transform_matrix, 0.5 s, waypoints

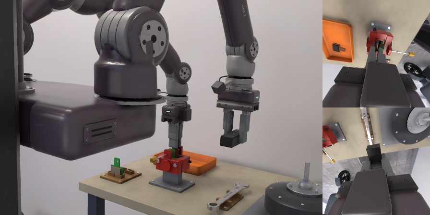R 415 -251 211, 1 1 -100, 1 -100 -1, 31. L 499 -17 133, 0 0 -100, -100 -1 0, 10. Base. Camera -443 -603 427, 81 56 -16, 57 -82 4
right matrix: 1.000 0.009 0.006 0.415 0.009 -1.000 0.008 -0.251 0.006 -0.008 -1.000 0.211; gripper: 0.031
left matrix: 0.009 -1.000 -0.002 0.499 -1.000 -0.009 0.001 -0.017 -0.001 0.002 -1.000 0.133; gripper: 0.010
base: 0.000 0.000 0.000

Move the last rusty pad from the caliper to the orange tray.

right matrix: 1.000 0.000 -0.001 0.415 0.000 -1.000 -0.002 -0.251 -0.001 0.002 -1.000 0.211; gripper: 0.000
left matrix: 0.002 -1.000 0.003 0.499 -1.000 -0.002 0.004 -0.016 -0.004 -0.003 -1.000 0.116
